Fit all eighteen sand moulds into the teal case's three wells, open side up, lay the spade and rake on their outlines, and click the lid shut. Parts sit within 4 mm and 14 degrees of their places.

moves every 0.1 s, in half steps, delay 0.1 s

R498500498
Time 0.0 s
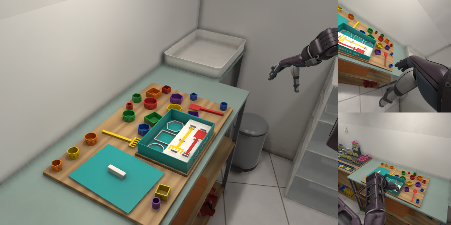C534 R599612466500600500438500579081t513490603i518589604m503590605r489590602l476588586e681569455

hold
Ri501500500r500491501l500498501
Rm501500500r500464495l502480506
Ri502500500m502500500r502447473l505455497
Rr502458456l506449473
Rr502481463l503469461
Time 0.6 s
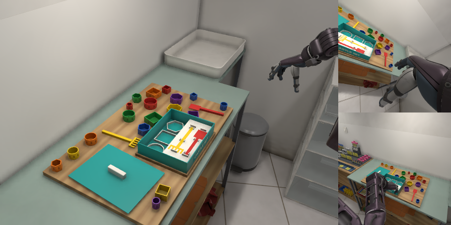C534 R599612466500600500438500579081t513490603i519589604m504590605r489552595l478564591e681569455

Rl502491469
Rl500500489
Rr500501496l501500496
Rr500500498 B500500502
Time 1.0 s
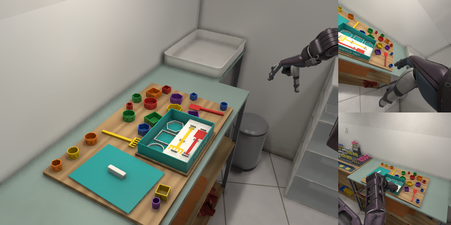C534 R599612466500600500438500579081t513489603i520589604m505590605r491533559l482532552e681569455

B500499506
Rr500500499 B501497512
B502495519
B502494525
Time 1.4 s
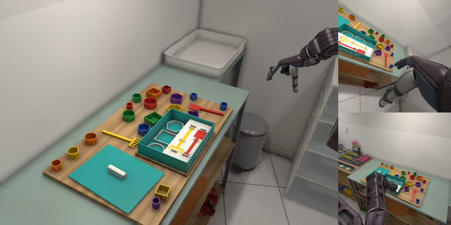C534 R597612466500600500437500578081t513489603i520589604m505590605r492533556l482532551e679569456

B502492531
B502491537
B503490543
B504489549
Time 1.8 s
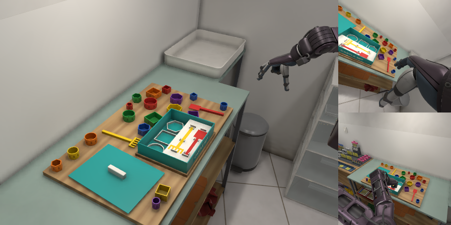C534 R589612467500600500430500571081t513489603i520589604m505590605r492533556l482532551e672569465

B504487553
B504486558
B505485562
B505484566
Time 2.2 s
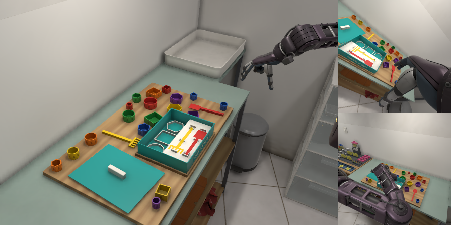C534 R574612467500600500419500559081t513489603i520589604m505590605r492533556l482532551e657569478

B505484570
B506483573
B506482576
B506481579
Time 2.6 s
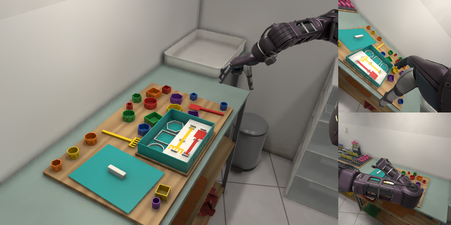C534 R555612463500600500409500541081t513489603i520589604m505590605r492533556l482532551e633569491

B507481581
B507481582
B507481584
B507480584
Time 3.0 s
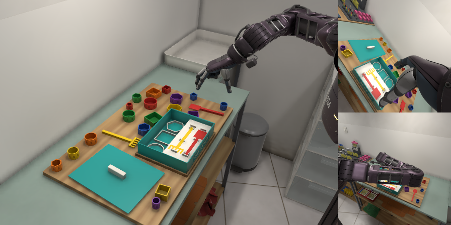C534 R535612453500600500401500517081t513489603i520589604m505590605r492533556l482532551e604569499

B507480584
B506481583
B506481584
B507480582
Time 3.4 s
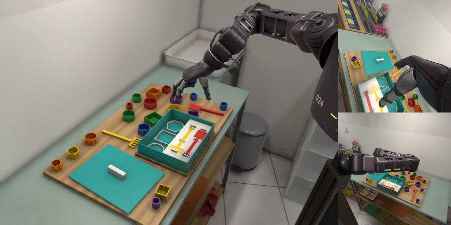C534 R517612438500600500400500491081t513489603i520589604m505590605r492533556l482532551e572569500

B507481580
B506482578
B506482576
B506483573
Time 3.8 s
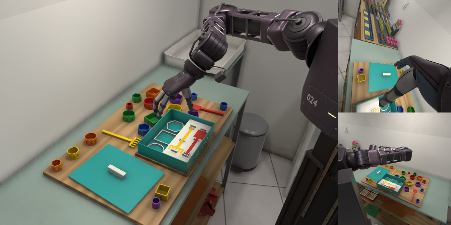C534 R504612420500600500405500467081t513489603i520589604m505590605r492533556l482532551e542569493

B505484569
B504485563
B504486560
B504487555
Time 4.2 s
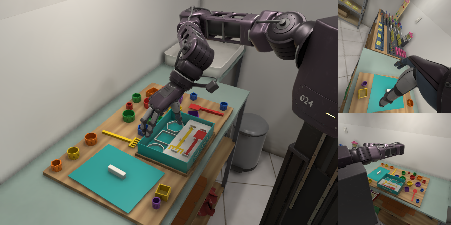C534 R497612401500600500415500448081t513489603i520589604m505590605r492533556l482532551e519569482

B504488551
B504489546
B503490541
B502491535
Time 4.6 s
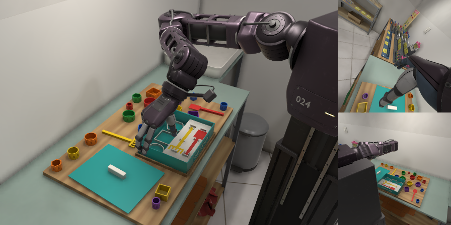C534 R495612387500600500424500435081t513489603i520589604m505590605r492533556l482532551e503569470

B502493529
B502495523
B501496516
B500498510
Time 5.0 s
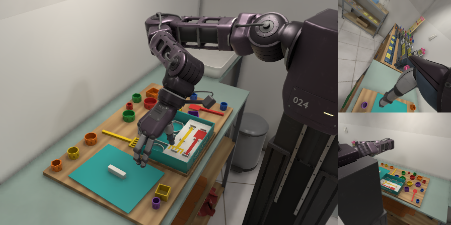C534 R494612379500600500430500428081t513489603i520589604m505590605r492533556l482532551e495569462

hold
hold
hold
hold
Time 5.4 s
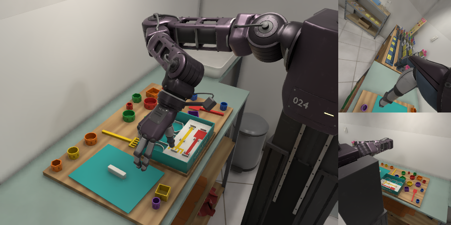C534 R494612377500600500432500427081t513489603i520589604m505590605r492533556l482532551e494569460

hold
hold
R496498496496500502500
R488496493492500504500
R476494491486500507500
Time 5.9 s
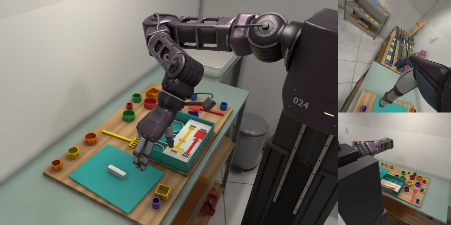C534 R493611377499600498432498427081t513489603i520589604m505590605r492533556l482532551e494569461

R463490490480498509500
R455484490477496515500
R450478492475492519500e522476533
R448472492475486525500
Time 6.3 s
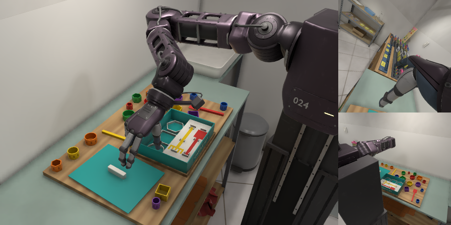C534 R485609375491598484434482427081t513489603i520589604m505590605r492533556l482532551e496566465

R448470494479478529500
R456466496482468533500
R470466497488458537500
R488472499494448536500
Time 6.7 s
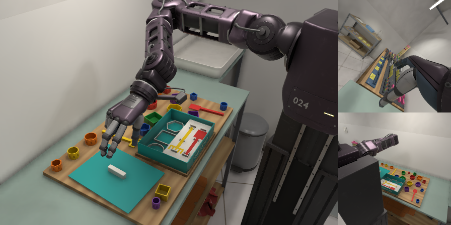C534 R474602374475591467455459421081t513489603i520589604m505590605r492533556l482532551e500558471

R506480498501438532500
R522492501511430528500
R538506504519424523500e490394462
R553520510527418519500e483406447
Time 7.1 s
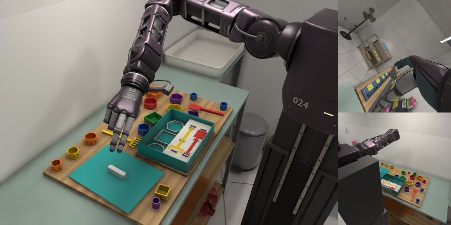C534 R475599375472587459500457410081t513489603i520589604m505590605r492533556l482532551e502547473

R569542527543404512500e481420439
R568554545550408506500e479442435
R552542550544426500500e481464443
R542532552540436496500e484472449
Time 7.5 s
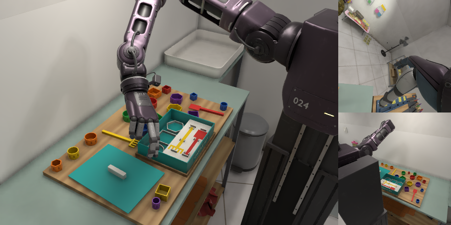C534 R487606380487595470556482419081t513489603i520589604m505590605r492533556l482532551e498532462

R532526551538444494500e484480451
R524520545534452494500e486486457
R518514537528464495500e488492465
R511508526520476497500e493496474
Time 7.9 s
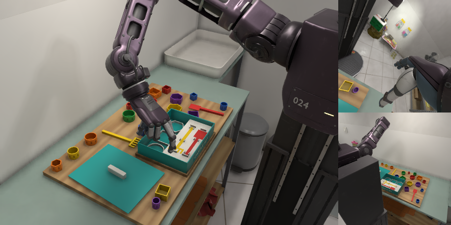C534 R493612391498600492583497444081t513489603i520589604m505590605r492533556l482532551e495527452

R509504514512486497500e495498486
R504502506506494500500
hold
hold
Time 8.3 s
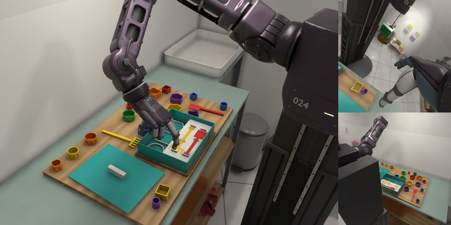C534 R494613394500600500587500451081t513489603i520589604m505590605r492533556l482532551e494526448

hold
hold
R504498500
R506498498
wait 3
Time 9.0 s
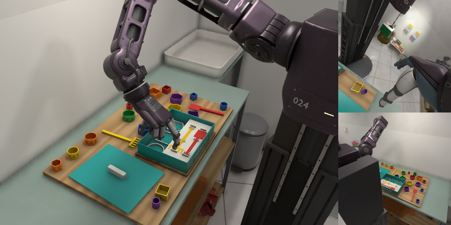C534 R495613394500600500587500451081t513489603i520589604m505590605r492533556l482532551e494526448

R502502500
R502508500e500512502
R502520498e500524502
R502530498e500536502
R502540498e500542502
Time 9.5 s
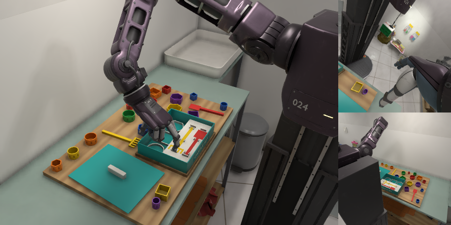C534 R495615394500600500587500451081t513489603i520589604m505590605r492533556l482532551e494528448

R502550500e498548500
R502554500e496552498
R502548500e498548500
R502544498e500546500
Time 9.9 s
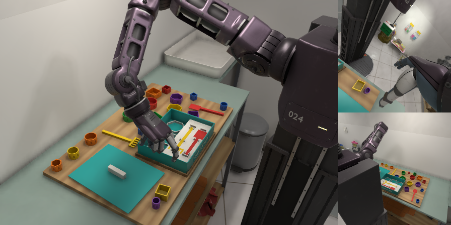C534 R495625394500600500587500451081t513489603i520589604m505590605r492533556l482532551e493537448

R502544498e500546500
R502544498e498548500
R502542500e500544502
R502542500e500544502
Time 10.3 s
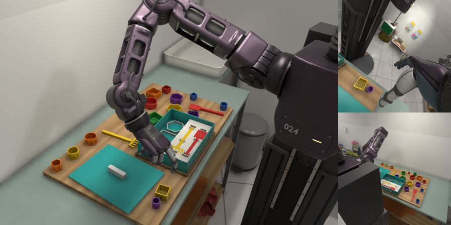C534 R495635394500600500587500451081t513489603i520589604m505590605r492533556l482532551e493547448

R502540500e500544502
R502542500e500544502
R502542500e500544500
R502542498e500544500
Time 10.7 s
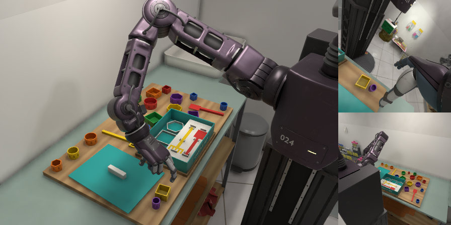C534 R495643394500600500587500451081t513489603i520589604m505590605r492533556l482532551e493556448

R502540498e500544502
R502540498e500544502
R502542500e500544502
R502540500e500542502
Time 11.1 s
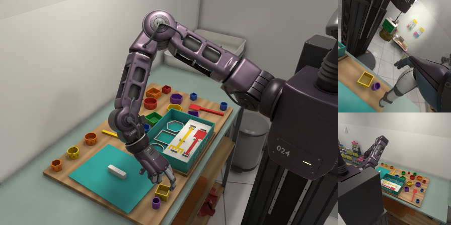C534 R495652394500600500587500451081t513489603i520589604m505590605r492533556l482532551e493565448

R502538500e500540502
R502538498e500540500
R502534498e502540502
R502528500e504536504
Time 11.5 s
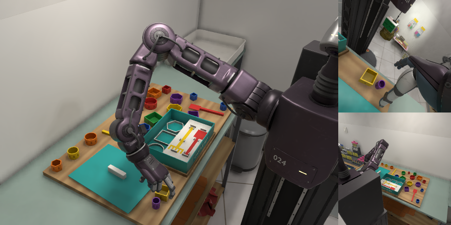C534 R495661394500600500587500451081t513489603i520589604m505590605r492533556l482532551e493573448

R502516500e504522504
hold
hold
hold
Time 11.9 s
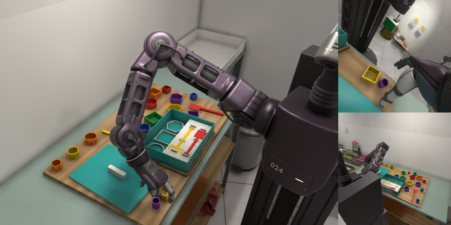C534 R495665394500600500587500451081t513489603i520589604m505590605r492533556l482532551e494578448

hold
R502504500t500502501i500498501m500498500
R502508500t500512501i500485501m500488500
R502510498t500511501i500486501m500488500
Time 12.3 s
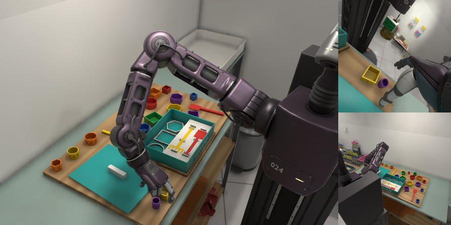C534 R495665394500600500587500451081t513491604i520587605m505588605r492533556l482532551e494578448

R502510498t500513500i500490500m500488500
R502508500t500511500i500491500m500488500
R502508500t500512500i500490500m500488500
R502508500i500496500m500496500l500500499
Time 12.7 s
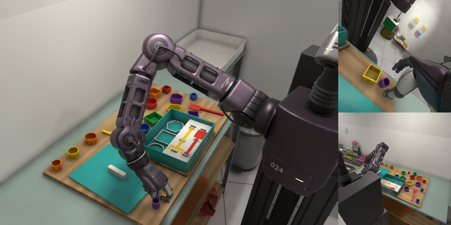C534 R495667394500600500587500451051t513507605i520570606m505571605r492533556l482532551e493579448

R504508498t500504500i500498500m500496500
R504510498t500508499i500495499m500495499
R502510500t501519496i499488498m500489497r500500498l500500498
R502508500t500505499i500497499m500497499r500501500l500501500
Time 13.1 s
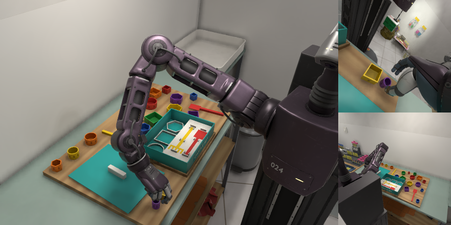C534 R495669394500600500587500451034t513517604i520564605m505564605r492533555l482532550e493580447

R502508500t500493501i500504500m500503501r500500501l500500501
R502508500r500500501
R502508498
R502508498
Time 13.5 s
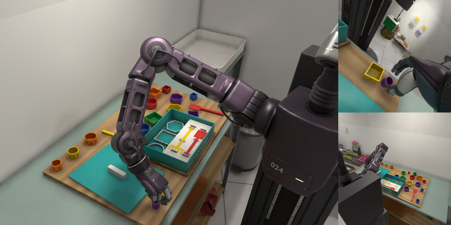C534 R495671394500600500587500451037t513515604i520565605m505564605r492534556l482533550e492581447

R502510498
R502524500
R502534500
R502526500
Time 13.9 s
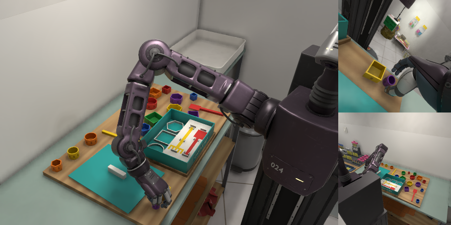C534 R495675394500600500587500451039t513514605i520565605m505565605r492534556l482533550e491583445

hold
hold
hold
R502500500t500506500i500496500m500495500
hold
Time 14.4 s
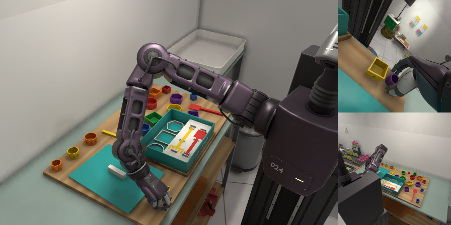C534 R495677394500600500587500451039t513514605i520565605m505565605r492534556l482533550e490585445

Ri500496500m500495500
Rt500504500i500496501m500495500
Rt500504500m500495500
Rt500504500i500496500m500495500
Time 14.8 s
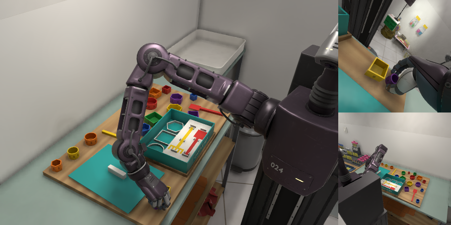C534 R495677394500600500587500451027t513519605i520560605m505558605r492534556l482533550e490585445

Rt500505500i500494500m500495500
Rt499500500i500494500m500500499
Ri500494500
Rt500504499i500498499m500498499
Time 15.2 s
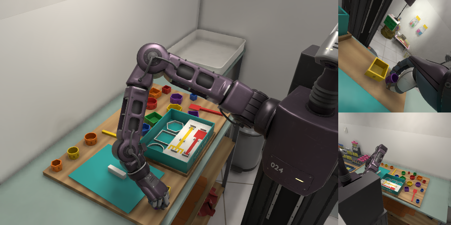C534 R495677394500600500587500451021t513522605i520555606m505555606r492534556l482533550e490585445

Rt501511498i500498499m500495500r500500499l500500499
Rr500500497l501500498
R502486500t501510498i499496499m500495499
R502462500m500495498l501500498
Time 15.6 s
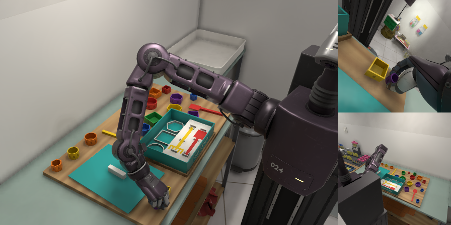C534 R495677394500600500587500451019t513523605i520554606m505555606r492534554l482533549e490585445

R506444508500498500500t501510497m500494497r500500498l501500498
R515438519500496500500r500500498
R526446541500492500500t501511497i499495498r500500498l500500498
R539462568500488500500t501512497i499494498m499494498r500500498l500500498
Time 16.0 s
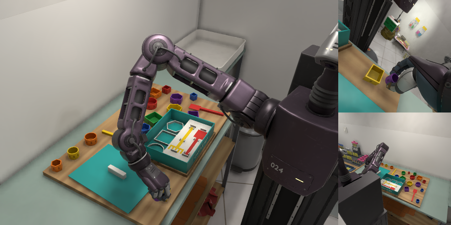C534 R496667396500600500588500452019t513523605i520554606m505554605r492533552l483533547e494579449

R548472588502486498500t501513496m499493497r500500498
R555476596502484498500r500500498l500501498
R555478596502484500500r500501498
R555480598502482500500t501513497
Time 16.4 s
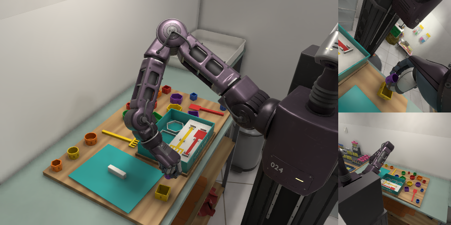C534 R505660412500600499592500460018t513523604i520554605m505554605r492533549l482533545e504572462

R555484598502482500500
R555492600502482500500
R555498600502482500500
R555500600502484498500
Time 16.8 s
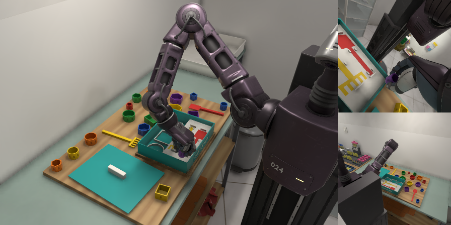C534 R516657433500600499596500472018t513523605i520554605m505554605r492534548l482534544e519563470

R555500598502484498500r500501499l500501499
R555498600502482500500
R555498600502482500500
R553498598504482500500
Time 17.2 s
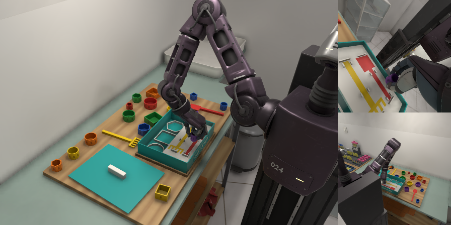C534 R528657453500600499599500483018t513523605i520554605m505554605r492535547l482534543e532557473

R553498598504482500500r499501500
R550500594502484500500e513478481
R548500592502484500500e478476461
R549498596504482500500e464482464
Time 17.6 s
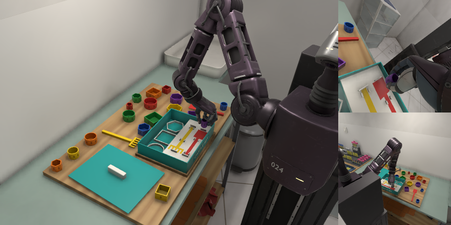C534 R539658473500600498600500495018t513523605i520554605m505554605r491535547l482535543e541553473

R551498600504482500500e465498480
R553506602504482500500e462514496
R553512600504482500500e460528510
R551514600504482500500e471536523
